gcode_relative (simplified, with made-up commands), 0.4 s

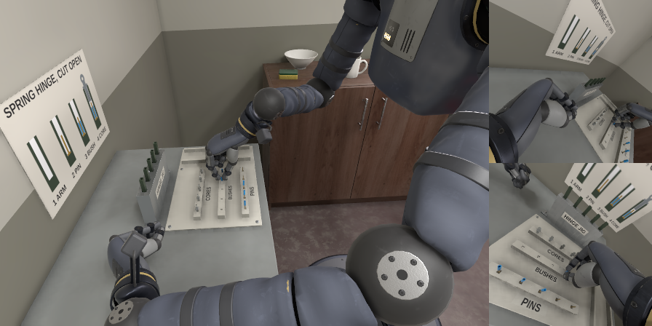R 467 -68 27, 9 0 -100, 100 -3 9, 0, tips 15 39 125, 16 56 125, 6 44 73, -10 40 65, -21 39 58. L 592 139 67, -37 -86 -34, -92 40 0, 0, tips 14 -39 123, 21 -48 125, 4 -49 125, -12 -51 122, -28 -53 110. Base. Camera 436 547 499, -4 -81 -58, -100 7 -3

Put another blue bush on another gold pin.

T1 G91 G1 X-0.6 Y0.1 Z2.9
T1 M100 (ring) 0.1 0.0 -1.1
